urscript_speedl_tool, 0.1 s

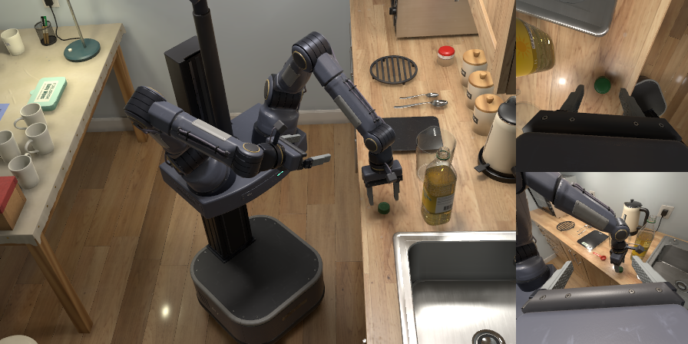R 12 1156 1242, 71 42 56, 63 -4 -77, 110. L 221 1431 1289, 6 99 -13, -99 5 -12, 66. Camera 1479, -8 70 71, 99 11 0

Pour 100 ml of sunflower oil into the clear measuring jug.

speedl(in_tool([0.000, 0.000, 0.000, 0.00, 0.00, 0.00]), a=5) # right
rq_move(0) # right
speedl(in_tool([0.009, -0.003, 0.045, -0.13, -0.38, 0.00]), a=5) # left
rq_move(102) # left
